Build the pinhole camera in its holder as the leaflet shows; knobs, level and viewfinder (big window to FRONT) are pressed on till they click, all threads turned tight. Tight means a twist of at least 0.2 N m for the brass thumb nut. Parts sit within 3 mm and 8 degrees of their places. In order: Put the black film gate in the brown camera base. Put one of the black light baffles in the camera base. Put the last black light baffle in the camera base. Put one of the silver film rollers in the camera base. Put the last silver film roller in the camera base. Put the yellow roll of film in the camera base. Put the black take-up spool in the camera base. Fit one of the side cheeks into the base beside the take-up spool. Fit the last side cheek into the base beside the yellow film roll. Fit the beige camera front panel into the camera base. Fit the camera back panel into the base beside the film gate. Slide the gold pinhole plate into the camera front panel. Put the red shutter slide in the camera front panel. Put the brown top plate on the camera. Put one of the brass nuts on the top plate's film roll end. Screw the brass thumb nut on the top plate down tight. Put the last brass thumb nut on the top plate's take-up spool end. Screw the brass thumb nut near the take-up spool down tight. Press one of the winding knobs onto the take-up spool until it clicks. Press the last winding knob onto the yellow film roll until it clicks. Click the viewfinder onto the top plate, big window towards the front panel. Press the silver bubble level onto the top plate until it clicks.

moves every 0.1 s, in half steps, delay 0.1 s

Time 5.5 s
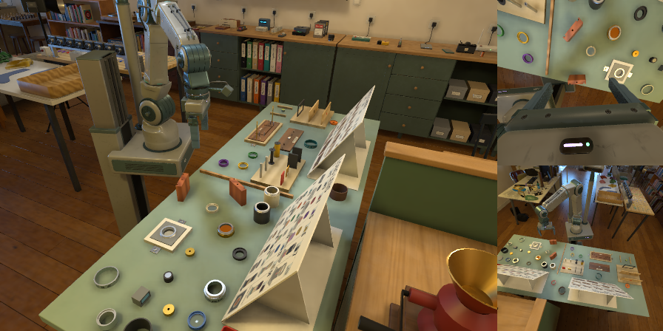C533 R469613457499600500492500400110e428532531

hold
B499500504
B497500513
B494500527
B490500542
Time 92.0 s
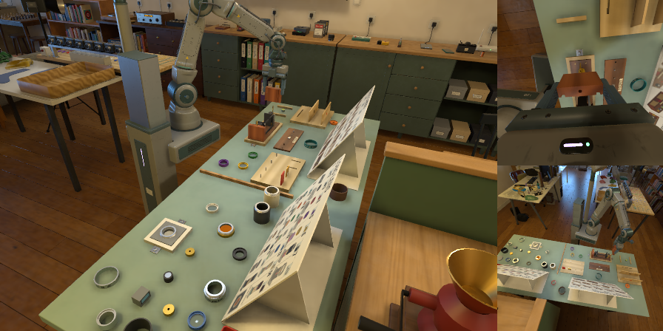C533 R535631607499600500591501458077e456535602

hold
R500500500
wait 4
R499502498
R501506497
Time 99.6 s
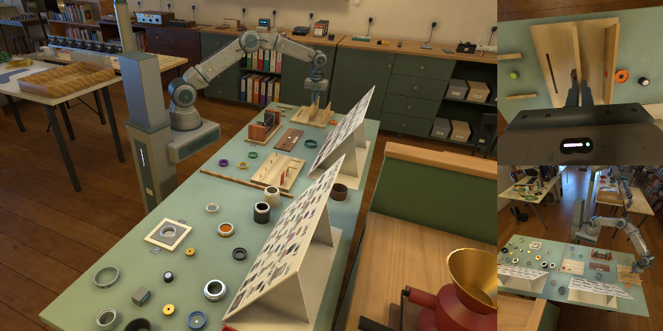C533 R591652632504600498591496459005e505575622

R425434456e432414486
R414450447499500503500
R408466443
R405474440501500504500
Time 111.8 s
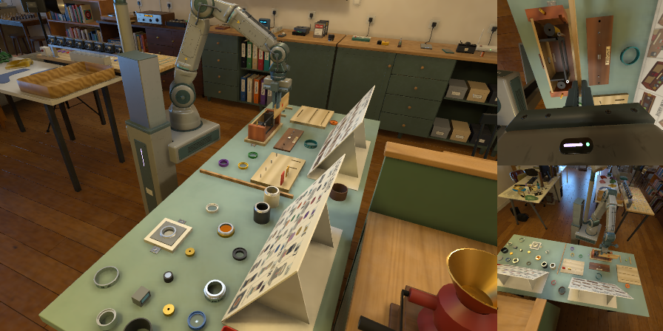C533 R533634569500600500591500459005e460536594

R452524470
R478530484
R494522496
hold
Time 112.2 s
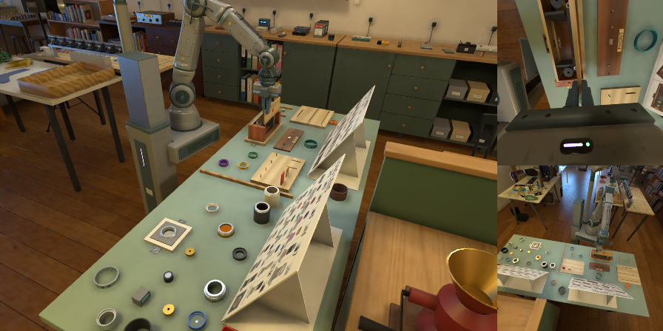C533 R524639564499600500591501459005e454534591

hold
R500500500
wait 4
R500502500
hold
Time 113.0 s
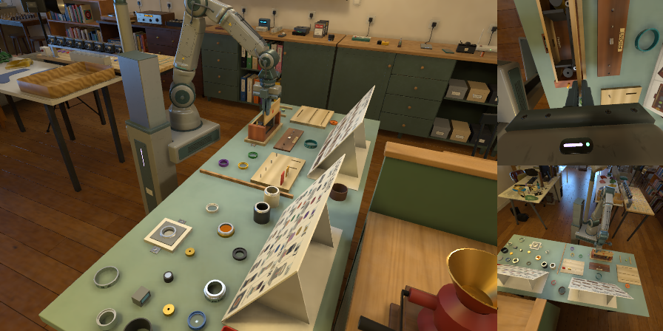C533 R524639564499600500591501459005e455534592

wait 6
R501500502
R499502503
R498506501
R500508500
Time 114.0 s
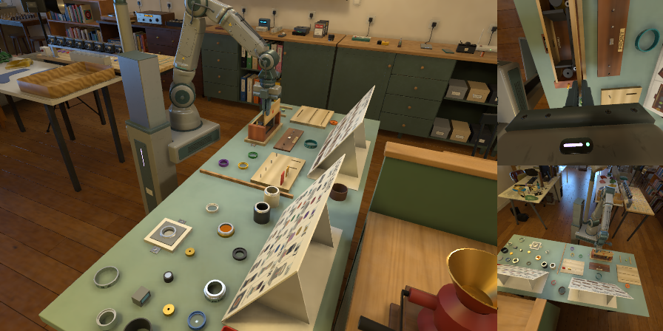C533 R524640564499600500591501459005e455534592

R500510500
R500508500
R500506500
R500504500
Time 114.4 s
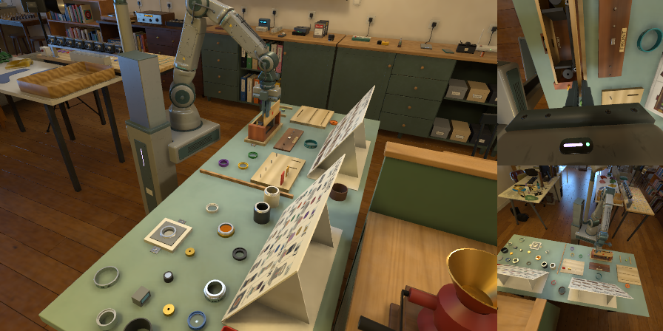C533 R524642564499600500591501459005e456534592

R500504500
R500502500
hold
hold
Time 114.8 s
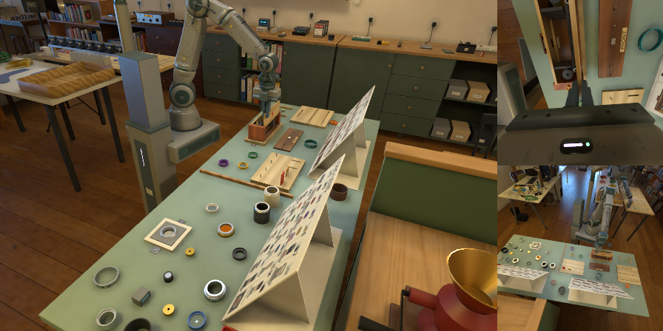C533 R524642564499600500591501459005e457534592

R500518500
R500538500
R500552500
R500550500
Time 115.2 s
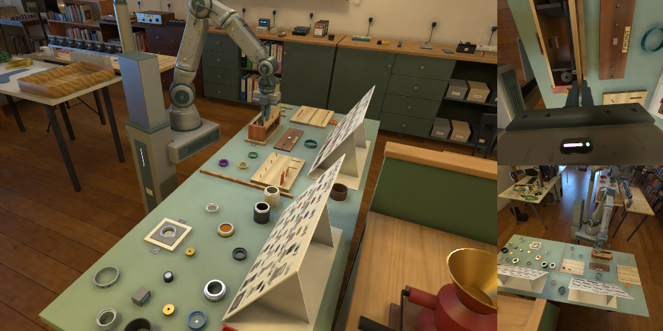C533 R524647564499600500591501459005e459535592

R500542500
R500530500
R500522500
R500516500
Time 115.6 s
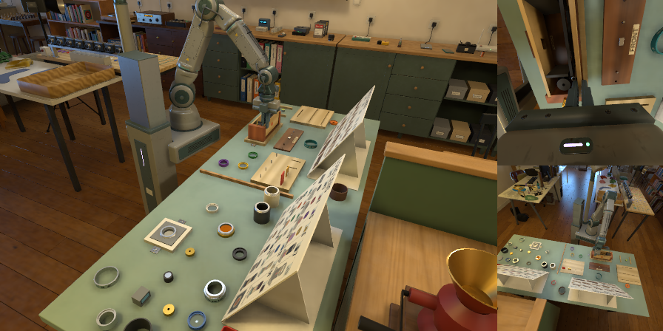C533 R524655564499600500591501459005e465537592

R500510500
hold
hold
R500500500
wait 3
R500500500500500500510
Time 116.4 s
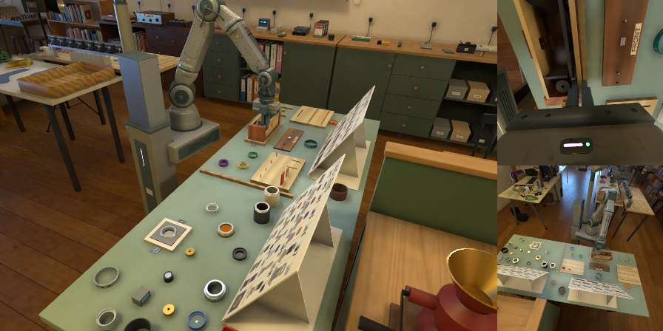C533 R524657564499600500591501459005e467538592

R500500500500500500506
hold
hold
hold
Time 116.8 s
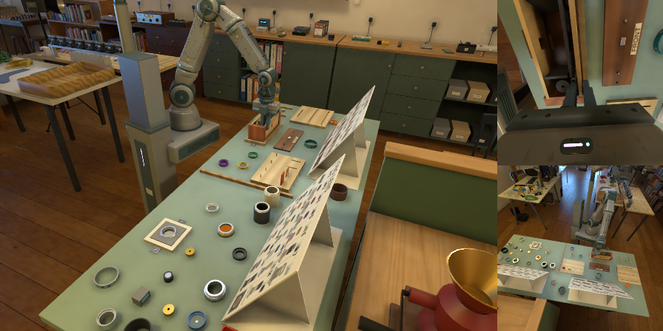C533 R524657564499600500591501459011e467538592

hold
R500474500
R500450500
R502438489500506500500
R507446470501518502500
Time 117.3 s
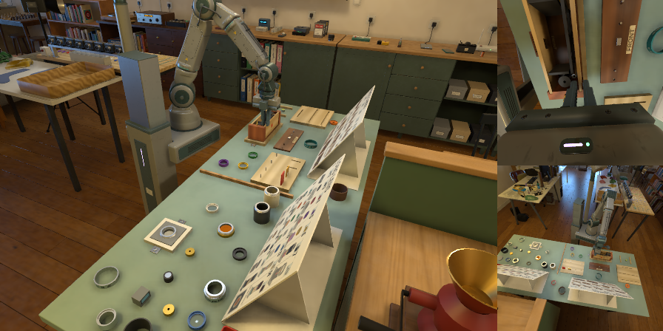C533 R524650564500600500591500458011e463537592

R514466438501538502500
R520490411501556502505
R525508394499566503500
R527514389499570504510
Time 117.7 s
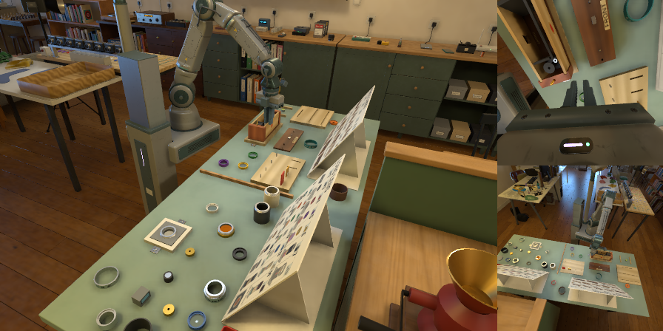C533 R527645550498600501574502433016e465537590

R525516390499570504500
R524516388499570503505
R525516390498568501500
R525516390499568503505
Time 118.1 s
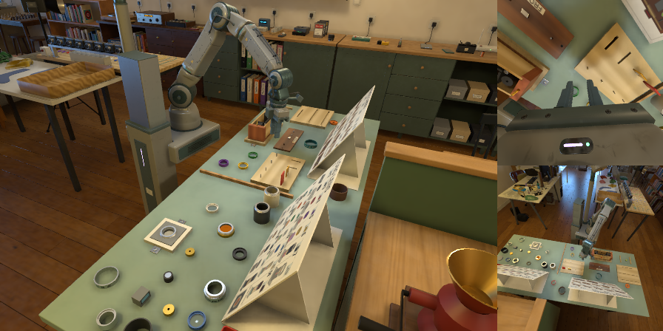C533 R532648527496600501533503406026e480545584

R523516390499568503500
R523516390497568503506
R523518395497566503500
R522520404497560503505
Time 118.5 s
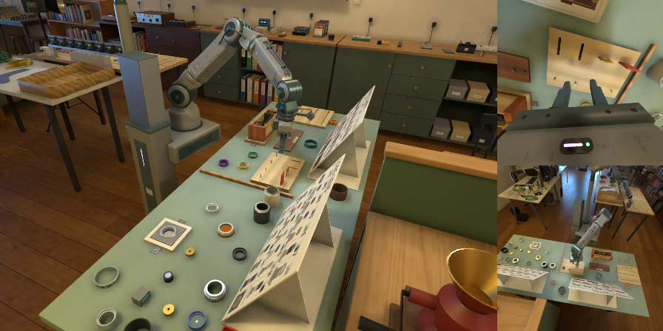C533 R537651504494600502484501401037e494558573

R515528433498542501500
R509530465498522501500
R502520489
hold
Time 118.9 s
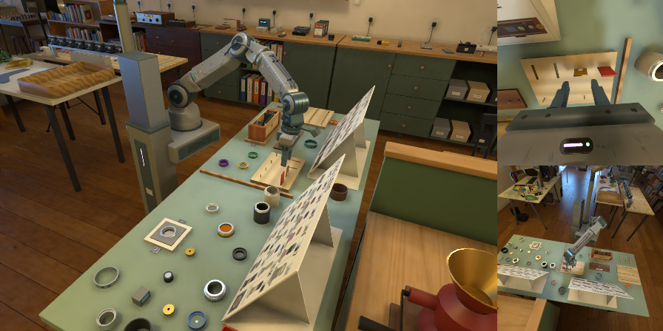C533 R540656492493600503459500409042e501570563

R498500501499500498500
hold
hold
hold
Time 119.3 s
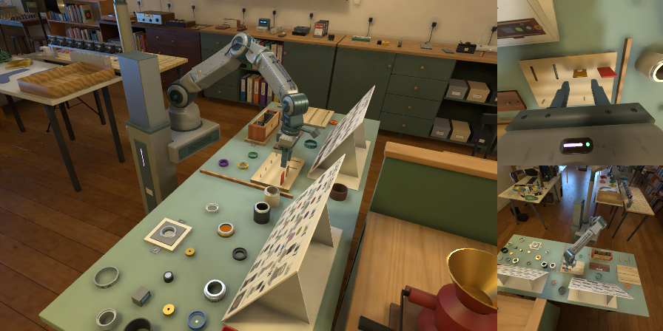C533 R540657492494600503459500409042e501570562

hold
R500514500
R502528499
R502534499e513518500
R500528500
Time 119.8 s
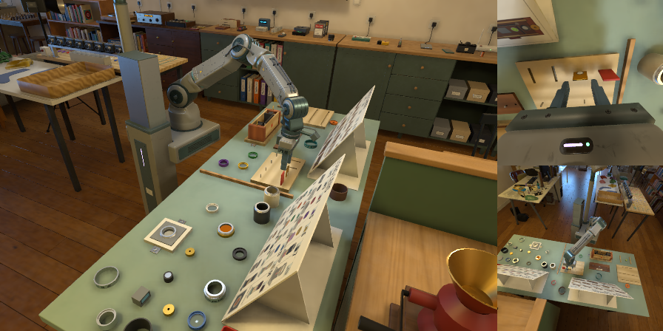C533 R540660492494600503459500409042e502571562

R498518501
hold
hold
R500500500500500500460
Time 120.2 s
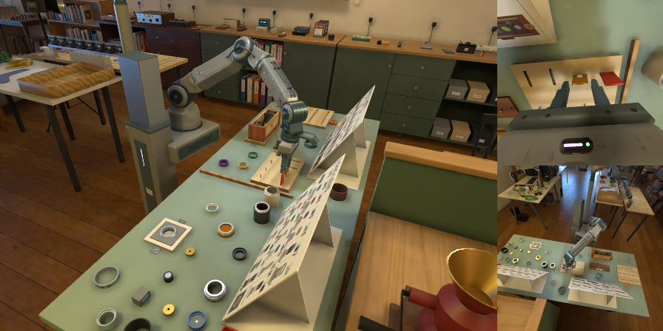C533 R540663492494600503459500409042e503573562

R500500500500500500460
R500500500500500500466
hold
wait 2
R501474502
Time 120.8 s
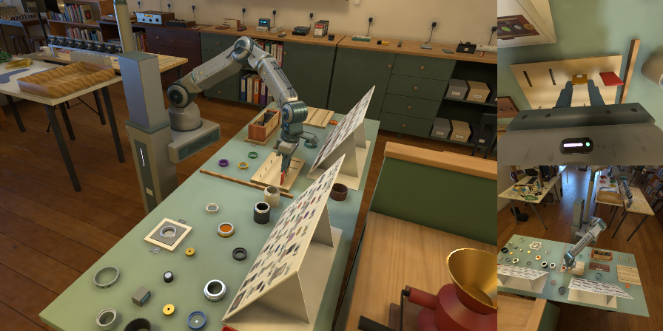C533 R540664492494600503459500409029e503573562

R499450509
R492434532
R483438561
R477448586
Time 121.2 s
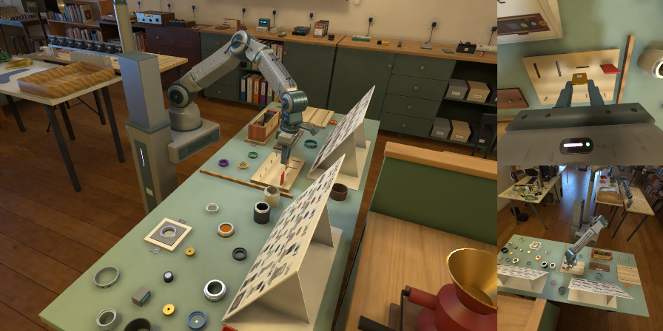C533 R539654496494600503459500409029e501568565

R473460598
R472472603
R472476603
R471478605e450452570
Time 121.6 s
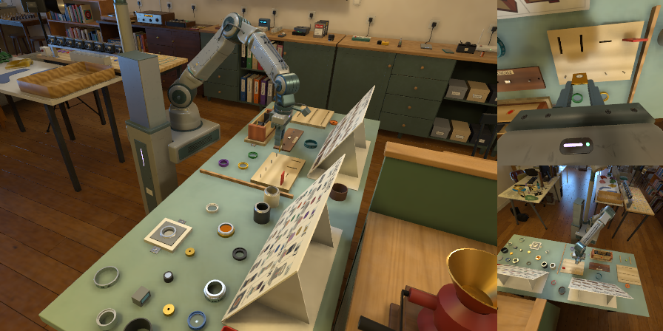C533 R534646516494600502459500409029e492555580

R471476605
R471478605
R473478605
R471478605
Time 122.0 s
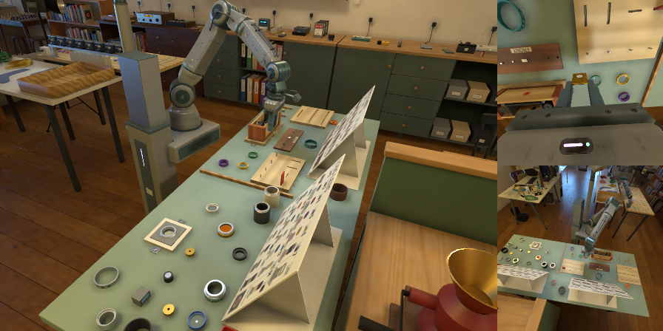C533 R528642538494600502459500409029e480545593

R471478605501500502500
R470478603
R473478605
R473478605503500501500
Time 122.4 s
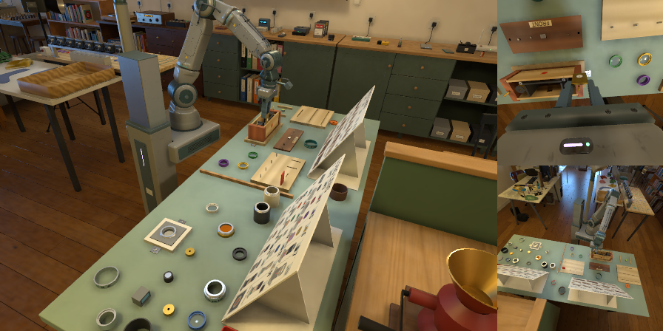C533 R522637559494600502459499409029e463537600

R472482607
R471494605
R473508598
R479532575
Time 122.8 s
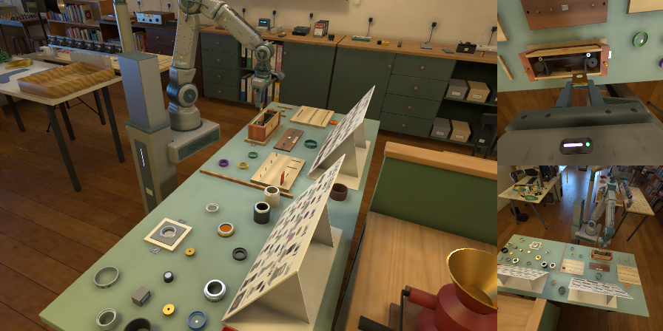C533 R516635581494600502459500409029e448532598

R487552549
R493558523
R498548507
R500528500
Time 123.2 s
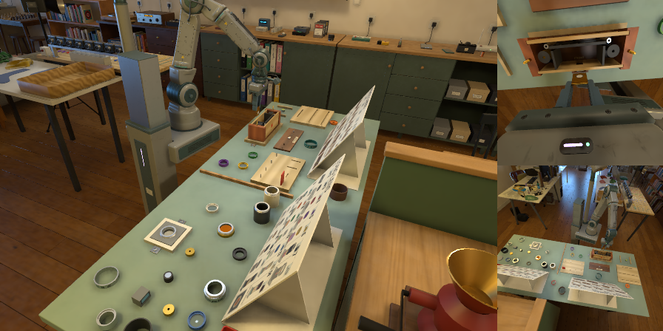C533 R514645590493600503459500409029e448533601

hold
hold
hold
hold
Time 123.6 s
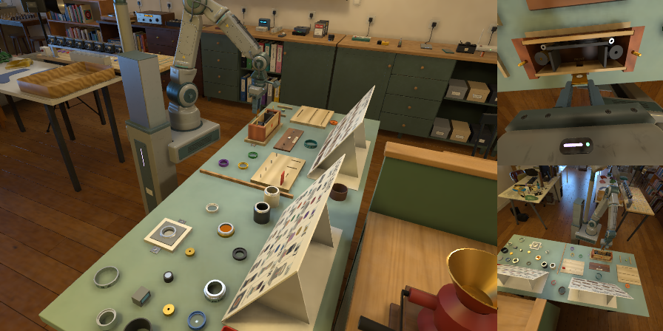C533 R514647590493600503459500409029e451533603

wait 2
R501502497
R505504496
R507506495
R506508498
R502512499
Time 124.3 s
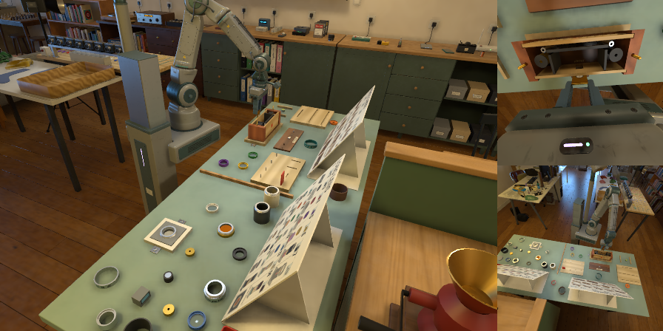C533 R515648589493600503459500409029e452534604

R500512500
R500512500
R500510500
R500512500
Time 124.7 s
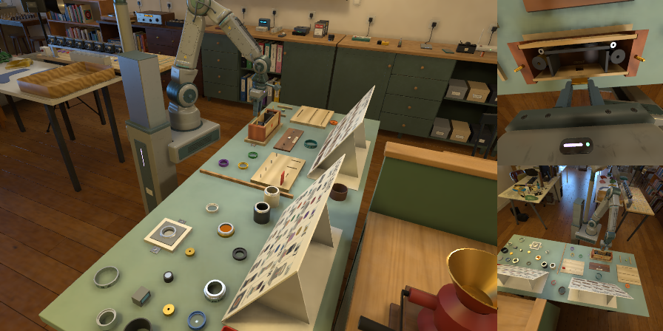C533 R515651589493600503459500409029e454535605

R500512500
R500512500
R499512498
R499512498
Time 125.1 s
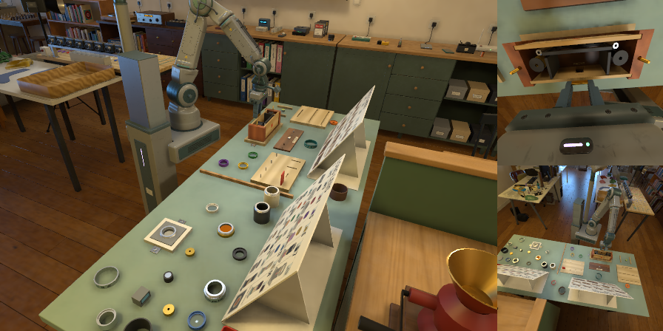C533 R515653589493600503459500409029e456535606

R500512500
R500510500
R500508500
R500506500
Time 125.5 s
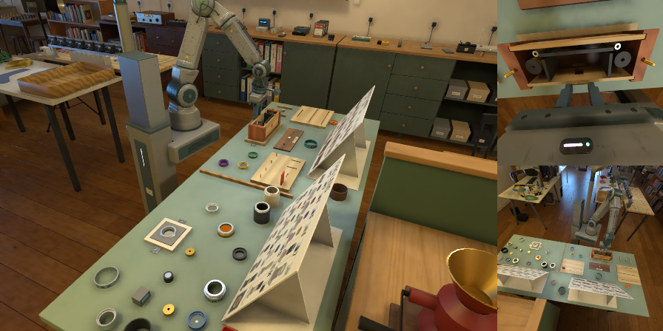C533 R515655589493600503459500409029e458536607

R500504500
hold
hold
R500500500500500500510
R500500500500500500507
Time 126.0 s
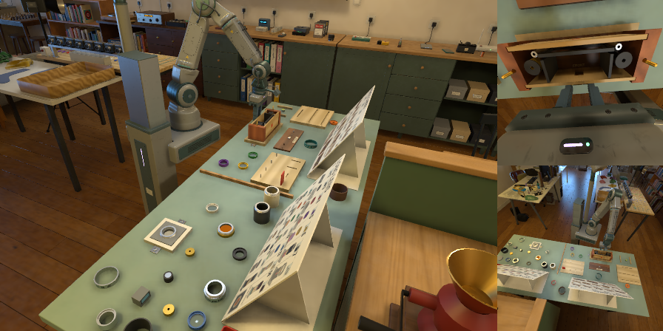C533 R515656589493600503459500409029e459536608

hold
hold
hold
hold
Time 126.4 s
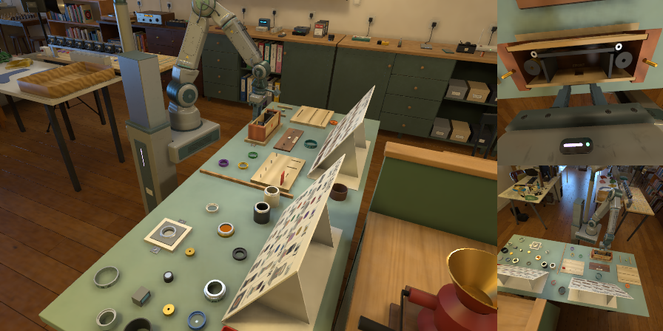C533 R515656589493600503459500409036e459536608

R502474499
R502448495
R505434471
R510438444
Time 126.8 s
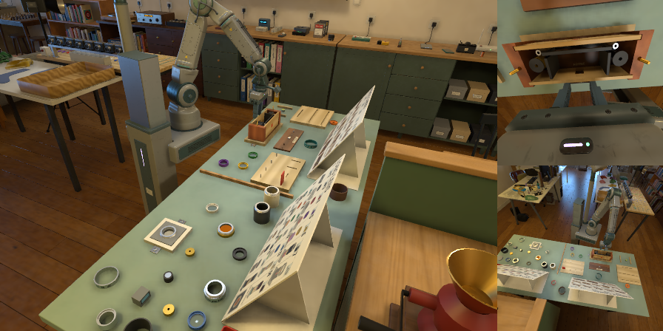C533 R515651589493600503459500409036e455535605

R515456416
R518476399497500499500
R521494389
R522502386497500499500
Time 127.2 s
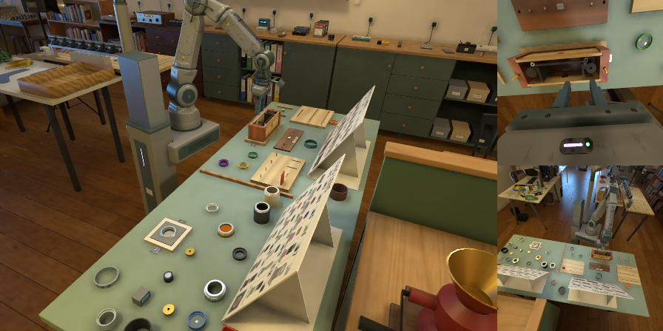C533 R518642574494600503459500409036e454534600

R522506386499500498500
R520506387499500496500
R520508387
R520506387497500499503e570534469
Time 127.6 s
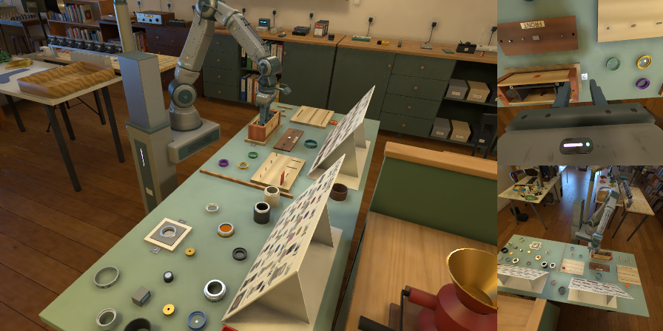C533 R522642550495600503459500409036e467538598

R522506386497500499500e569536461
R521506389e561536451
R520506387499500496500e556538442
R520506387
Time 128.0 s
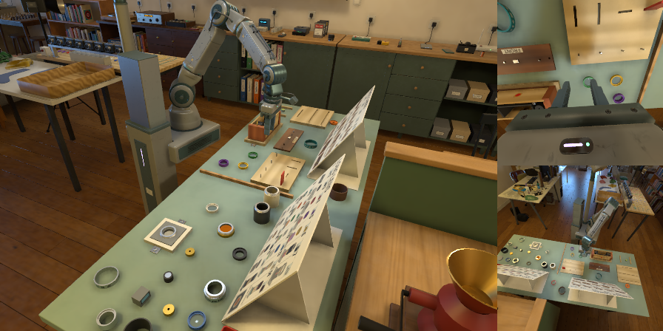C533 R526644527496600502459500409039e481546589

R521506389497500497500
R521508389497500497503
R521508389
R521510389
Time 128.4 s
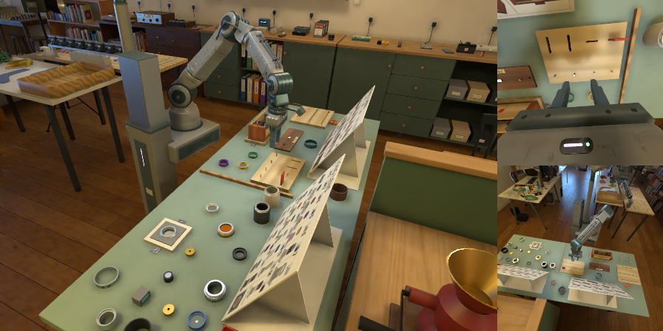C533 R530645504498600501459500409042e491555575

R519518396499502496500
R517530407
R511538439
R505540471
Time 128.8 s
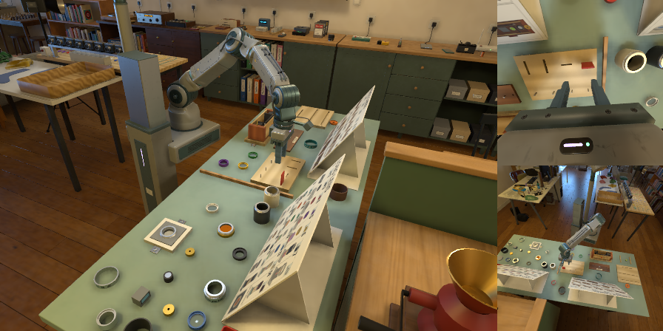C533 R534649483499600501458500409042e497567558

R502524493
hold
hold
R501500502
